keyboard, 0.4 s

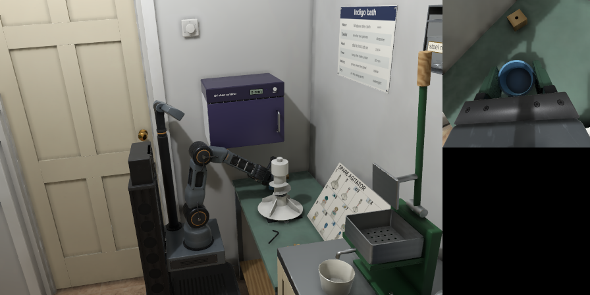R 223 906 1813, 43 58 69, 85 -1 -52, 57. Base. Camera 963, -2 36 93, 100 6 0

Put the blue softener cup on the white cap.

> a31 r39 s48 i2 e4 l2 x5
